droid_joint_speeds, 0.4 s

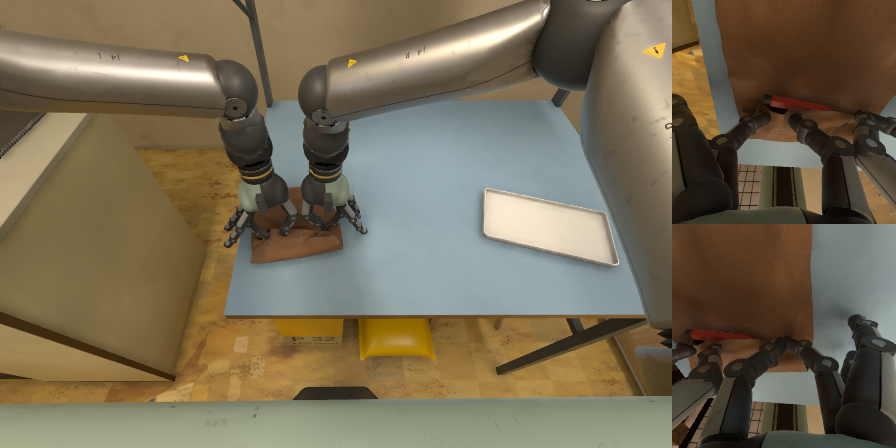R joints 106 3 -120 89 -59 22 -101, 506 22 29, -9 4 -100, 12 -99 -5, 0, tips 0 -4 145, 23 78 145, 0 6 148, -23 84 143. L joints 105 27 -118 100 -65 21 -101, 489 124 30, -18 -8 -98, 14 -99 6, 20, tips 0 14 145, 23 -103 129, 0 -23 147, -23 -99 133. Torso joints 679. Base. Camera 127 0 574, 57 -1 -82, -1 -100 0

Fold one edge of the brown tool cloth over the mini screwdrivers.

[0.00, 0.00, 0.00, 0.00, 0.00, 0.00, 0.00, 1.00, 0.000, 0.000, 0.000, 0.000, 0.000, 0.000, 0.000, 0.000, 0.000, 0.000, 0.000, 0.000, 0.00, 0.00, 0.00, 0.00, 0.00, 0.00, 0.01, 1.00, 0.000, -0.014, 0.000, 0.000, 0.000, 0.000, 0.000, 0.000, 0.000, 0.000, 0.000, 0.000, 0.000, 0.000, 0.000, 0.000]
